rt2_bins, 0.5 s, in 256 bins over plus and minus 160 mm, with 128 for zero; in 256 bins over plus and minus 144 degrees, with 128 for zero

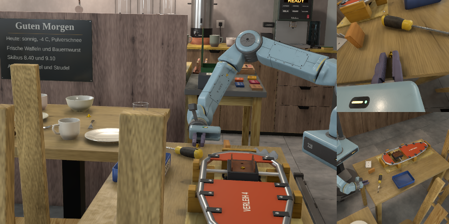R 594 -66 3, 35 90 -25, 93 -36 1, 14. Base. Camera 1077 1417 445, -25 -95 -21, -97 25 2

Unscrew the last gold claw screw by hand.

0 129 128 146 128 128 128 205 128 128 128
